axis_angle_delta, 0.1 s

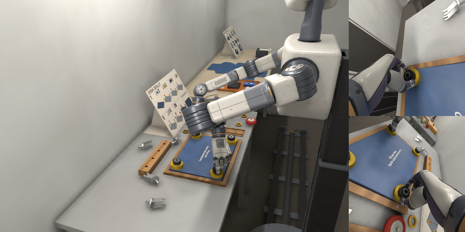R 536 -133 54, 0 0 -100, 4 100 0, 19, tips 15 23 124, 16 70 125, 6 44 73, -10 40 65, -22 39 59. L 344 157 52, -1 -1 -100, 42 -91 0, 17, tips 21 -25 124, 16 -70 125, 7 -45 63, -10 -43 56, -22 -42 51. Base. Camera 88 1218 847, 35 -83 -44, -93 -37 -4

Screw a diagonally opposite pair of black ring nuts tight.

right position: -0.1 -0.2 0.0; rotation: 0.00 0.00 -1.00 23.0; gripper: 0.3; thumb: 0.4 3.1 -1.1; index: 0.4 -3.1 -1.2; middle: 0.0 0.0 -0.3; ring: 0.0 0.0 -0.3; little: 0.1 0.1 -0.3
left position: 0.0 0.0 0.0; rotation: 0.07 -0.06 -1.00 0.9; gripper: 0.2; thumb: -1.3 -3.4 -1.4; index: 0.4 3.6 -1.6; middle: 0.0 0.0 0.0; ring: 0.0 0.0 0.0; little: 0.0 0.0 0.0
base: 0.0 0.0 0.0
